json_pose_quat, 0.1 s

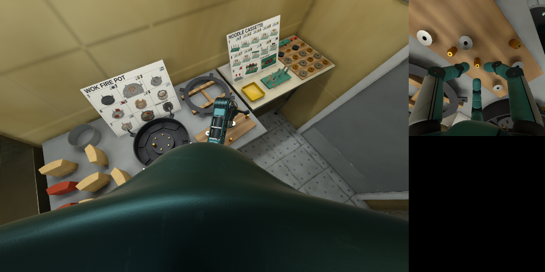R 505 -129 75, 0 0 -100, -76 65 0, 33, tips 0 -25 152, 21 12 152, -21 12 152. Base. Camera 90 -1 802, 41 -1 -91, -2 -100 0
{"arm": {"position": [0.505, -0.129, 0.075], "rotation": [0.003, -0.418, 0.909, 0.000], "gripper": 0.033, "thumb": [0.000, -0.025, 0.152], "index": [0.021, 0.012, 0.152], "middle": [-0.021, 0.012, 0.152]}, "base": [0.000, 0.000, 0.000]}

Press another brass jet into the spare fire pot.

{"arm": {"position": [0.505, -0.128, 0.055], "thumb": [0.000, -0.026, 0.152]}}
